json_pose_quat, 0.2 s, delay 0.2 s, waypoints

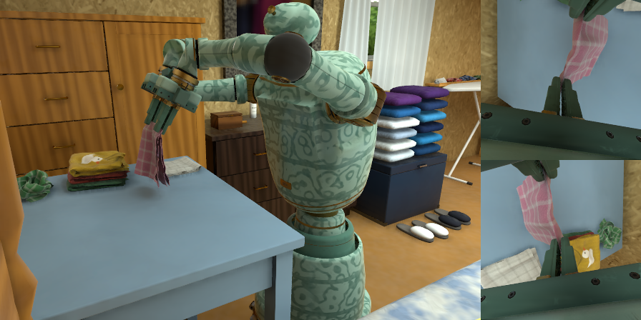R 565 -95 1015, 50 9 -86, 86 1 50, 4. L 569 3 1013, 49 -8 -87, -87 1 -50, 5. Base. Camera 838 878 1204, -48 -83 -30, -87 50 -1
{"right": {"position": [0.565, -0.095, 1.015], "rotation": [0.154, 0.671, 0.693, 0.215], "gripper": 0.004}, "left": {"position": [0.569, 0.003, 1.013], "rotation": [0.155, -0.673, 0.693, -0.208], "gripper": 0.005}, "base": [0.000, 0.000, 0.000]}

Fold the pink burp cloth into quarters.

{"right": {"position": [0.566, -0.095, 1.015], "rotation": [0.155, 0.673, 0.691, 0.213], "gripper": 0.000}, "left": {"position": [0.570, 0.003, 1.013], "rotation": [0.154, -0.673, 0.693, -0.208], "gripper": 0.006}, "base": [-0.014, -0.015, 0.000]}
